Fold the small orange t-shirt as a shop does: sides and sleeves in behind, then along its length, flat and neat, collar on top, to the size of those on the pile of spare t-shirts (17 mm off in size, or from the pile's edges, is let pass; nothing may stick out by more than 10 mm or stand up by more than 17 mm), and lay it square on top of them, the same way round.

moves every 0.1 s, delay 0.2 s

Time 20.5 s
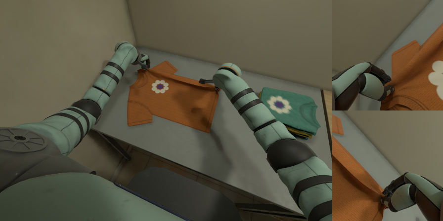C558 R556636366502600504538496592000t513536602i517548605m504548604e573594272 L469637401501600504463504407000t513462602i518452604m504453603e431602310 E522553

R506475501504500499500 L505475501504500498500
R506477500503500498500 L505477500503500499500
R505480500503500498500 L505479500503500499500
R504484500503500499500 L505483500503500499500
R503488499 L504488499502500499500
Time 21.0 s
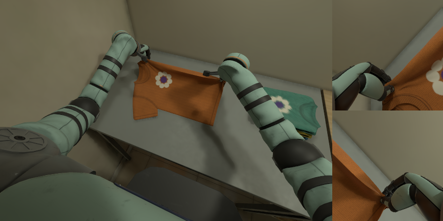C558 R558624367505599511538488592000t513536602i517548605m504548604e575593272 L472624402504599510463511408000t513462602i518452604m504453603e431600312 E522553

R503492499501500500500 L503492499
L501495499
hold
hold
hold
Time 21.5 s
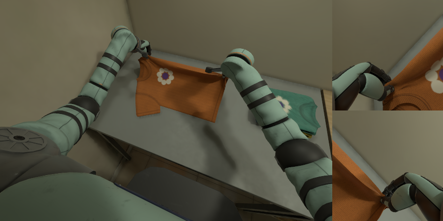C558 R559620368505599512538487592000t513536602i517548605m504548604e576593272 L473621403505599512463513408000t513462602i518452604m504453603e431600312 E522553

hold
hold
hold
R502495499e504495502 L502495499501500500500
R504490500501500499500 L504491500
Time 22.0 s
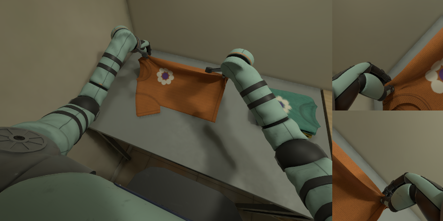C558 R559620368505599512538487592000t513536602i517548605m504548604e576593272 L473621403505599512463513408000t513462602i518452604m504453603e431600312 E522553

R506486500502500499500 L506486501502500499500
R507483501502500499500e508492503 L507481501503500499500
R509479502503500499500e510489504 L509477502503500499500
R511475502503500499500 L510475503503500499500
R511474502503500499500 L511474502503500498500
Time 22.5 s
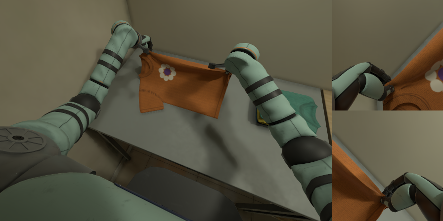C558 R562613369507598516537483591000t513536602i517548605m504548604e580589273 L476613404506599516463517409000t513462602i518451604m504453603e432598314 E522553

R511475503504500499500 L511475502503500498500
R511475503504500498500 L511474503504500499500
R511475502503500498500 L511474502504500499500
R511475502503500499500 L511474502504500498500
R511474502504500499500 L511474502503500499500
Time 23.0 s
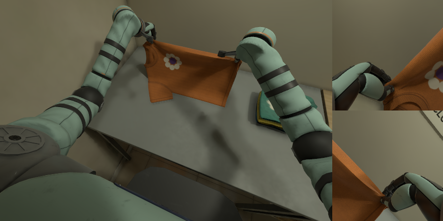C558 R568600371509597522537476590000t513536602i517548605m504548604e583585275 L482600406509597522464524410000t513462602i518451605m504453603e436594318 E522553

R511475502504500498500 L511474502503500499500
R512475503503500498500 L511474503504500498500
R512474503503500499500 L511475503504500499500
R511475502503500499500 L511475502503500499500
R511475502503500499500 L512474502503500499500
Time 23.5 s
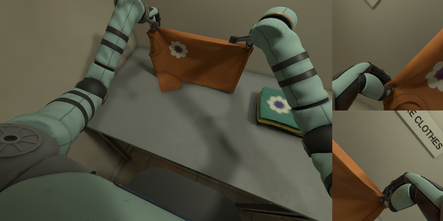C558 R575587374512595528536470588000t513536602i517548605m504548604e586580276 L488587409511595528464530412000t513462602i518451605m504453603e440589322 E522553

R512475502503500499500e508484503 L512474502503500499500
R512474502503500499500 L512474502503500499500
R512475502503500499500 L511474502503500499500
R512475502 L511474502503500499500
R512475502502500499500 L511475502503500499500
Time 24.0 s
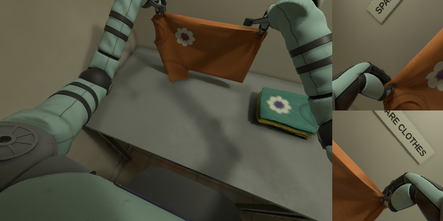C558 R581573376513594533535465587000t513536602i517548605m504548605e590572278 L494574411513594533465535413000t513462602i518451605m504453604e445582326 E522553

R512475502503500498500 L512475502502500499500
R511475502503500499500 L512475502502500499500
R511476502503500499500m500488494 L512475502503500499500
R511477502503500499500 L511477502503500499500
R509481501502500499500 L509480501502500499500
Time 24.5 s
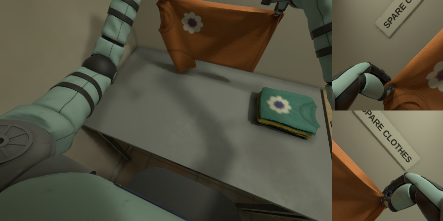C558 R587561379515592537534460585000t513536602i517548605m504548605e591565279 L501561414515592537466540415000t513462602i518451605m504453604e451573330 E522553

R507484500502500499500 L507484500502500499500
R505488499 L505488500502500499500
R503492499 L503491499
R501495499
hold
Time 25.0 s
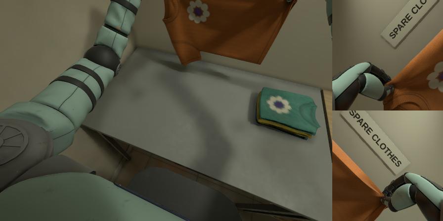C558 R591554380516591539534458584000t514536602i517548605m505548605e592560280 L504554415516591539466543416000t513462602i518451605m504453604e454569331 E522553

L500498499
R500499498
L500498498
hold
hold
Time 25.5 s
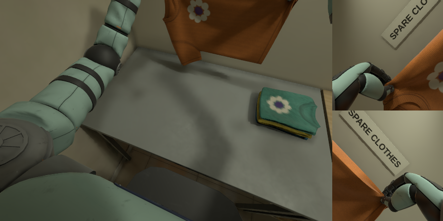C558 R591553380516591539534458584000t514536602i517548605m505548605e592560280 L504554415516590540466543416000t513462602i518451605m504453604e454568331 E522553

hold
R499499497 L499498498
hold
R500498498
hold
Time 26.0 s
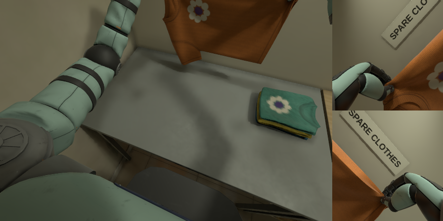C558 R591554380516591539534458584000t514536602i517548605m505548605e592561280 L504554415516590540466543416000t513462602i518451605m504453604e454569331 E522553

hold
hold
hold
hold
hold
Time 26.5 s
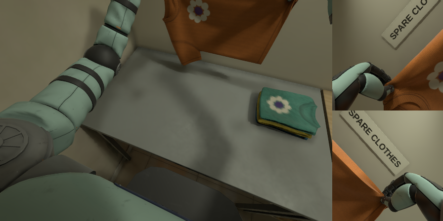C558 R591554380516591539534458584000t514536602i517548605m505548605e592560280 L504554415516590540466543416000t513462602i518451605m504453604e454569331 E522553

R500501500 L501501499
R501504502 L501504501
R502508503 L501508503
R502511504 L502511504
R501513502 L502513502
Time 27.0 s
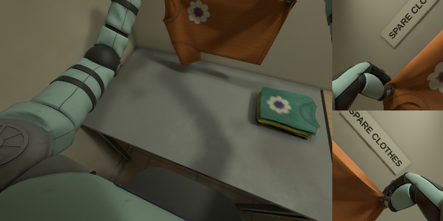C558 R591556381516591539534458584000t514536602i517548605m505548605e592561280 L505556416516590539466543416000t513462602i518451605m504453604e454569331 E522553

R501514499501500500500 L500514499
R498514493 L498514493
R496513488 L496513488
R495512484 L494512484
R494512483 L493511482
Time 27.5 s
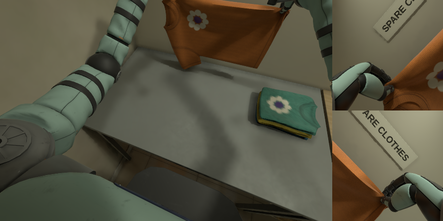C558 R591564380516590540534457584000t514536602i517548605m505548605e593567278 L504565415516590540466543416000t513462602i518451605m504453604e452576329 E522553

R494512483e506514491 L493511483
R494512484 L494511485
R494511485 L495511485
R495511485500500500500 L494511485
R494511484 L494510484
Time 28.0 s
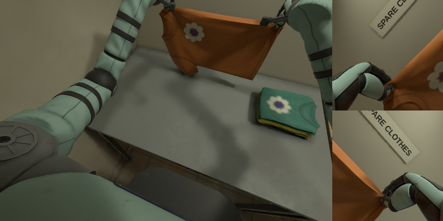C558 R587572372516590540534457584000t514536602i517548605m505548605e596577272 L501572406516590540466543416000t513462602i518451605m504453604e447586324 E522553

R494510483 L494510484
R494510484501500500500 L494510484501500500500
R494511484 L494510484
R494511484 L494511484
R494511485 L494511485
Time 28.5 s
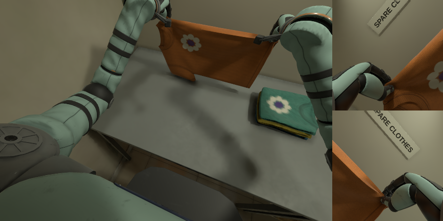C558 R584578364516590541534456583000t514536602i517548605m505548605e597585267 L498578398516590541466544417000t513462602i518451605m504453604e442594319 E522553

R494511485 L494511485
R494511485500500500500 L494511485
R495511485e503510489 L494511485501500500500
R495511485e503509489 L494511485
R494511485500500500500t504530482e501511489 L494511485
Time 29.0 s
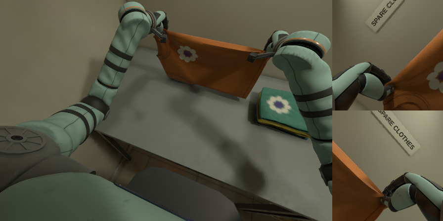C558 R581585356516590541534455583000t514536602i517548605m505548605e598592261 L494585391516590541466544417000t513462602i518451605m504453604e438602312 E522553

R494511485 L494511485
R495512485 L494512485
R495512485501500500500i499475487 L495511485
R495511485t504530481 L495511486
R495510486500500499500 L495510487
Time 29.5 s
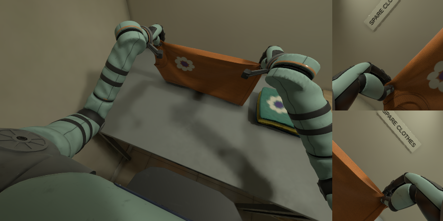C558 R578592348516589542534455583000t514536603i517548605m505548605e598599254 L491592383516589542466545417000t513462602i518451605m504453604e433608305 E522553

R496509489 L496508488501501499500
R497507491 L496507491
R498504493 L497505494500500500500
R498502495 L499502495
hold
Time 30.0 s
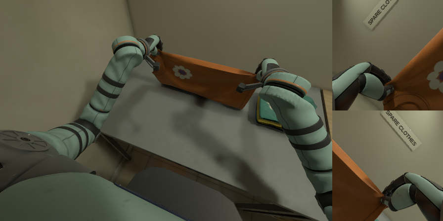C558 R576597343517589542533454583000t513536603i517548605m505548605e597603249 L489597378517589542466546418000t513462602i518451605m504453604e430611299 E522553

R500499499
R500499499
hold
hold
hold
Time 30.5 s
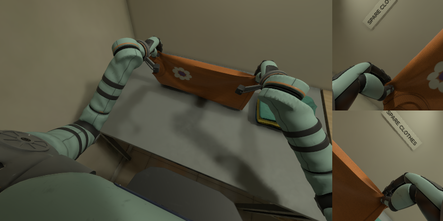C558 R576598343517589542533455583000t513536603i517548605m505548605e597603249 L489598377517589542466545418000t513462602i518451605m504453604e430612298 E522553

hold
hold
L499499499
hold
hold
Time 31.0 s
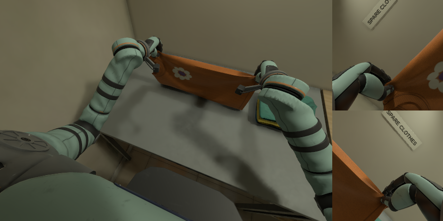C558 R576598343517589542533455583000t513536603i517548605m505548605e597603249 L489598377517589542466545418000t513462602i518451605m504453604e429612298 E522553

hold
R499500497 L500500497
R498503494 L499502494
R497506491 L497506491
R496509489501500500500e502505490 L495509489
